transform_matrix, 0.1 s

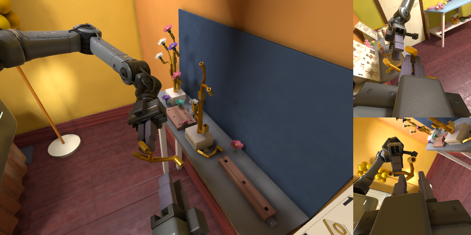R 379 -185 256, 25 96 -8, 55 -21 -80, 28. L 362 -82 280, -35 -92 -17, -82 39 -42, 8. Base. Camera 304 -388 616, 32 70 -64, 90 -43 -3
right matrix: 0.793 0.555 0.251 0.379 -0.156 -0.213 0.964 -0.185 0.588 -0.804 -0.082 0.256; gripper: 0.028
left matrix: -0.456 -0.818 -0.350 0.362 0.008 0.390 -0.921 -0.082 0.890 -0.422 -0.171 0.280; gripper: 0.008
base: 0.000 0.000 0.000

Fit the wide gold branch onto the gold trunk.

right matrix: 0.794 0.554 0.251 0.380 -0.156 -0.214 0.964 -0.181 0.588 -0.805 -0.083 0.256
left matrix: -0.457 -0.818 -0.350 0.362 0.008 0.390 -0.921 -0.082 0.890 -0.423 -0.171 0.280; gripper: 0.000
